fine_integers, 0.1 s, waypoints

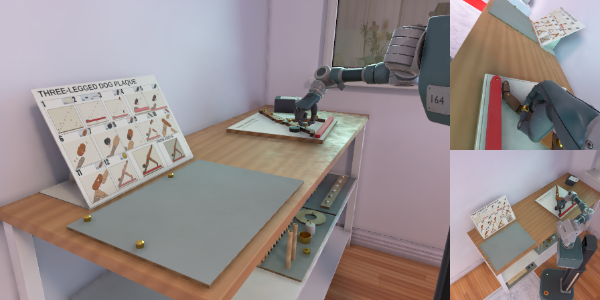R 41 -678 39, 1 0 -100, 95 30 1, 4, tips 17 33 107, 18 59 107, 6 44 67, -10 42 60, -21 40 54. Base. Camera 702 527 368, -25 -92 -31, -97 26 0
4125,-67768,3943,18559,25233,91,369,1719,3280,10673,1826,5887,10749,625,4411,6748,-1028,4170,6010,-2127,4023,5446,0,0,0

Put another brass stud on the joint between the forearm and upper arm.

4143,-67817,3259,18549,25232,92,34,1708,3442,10594,1829,5520,10626,622,4358,6683,-1039,4176,6006,-2076,4021,5456,1,2,-1
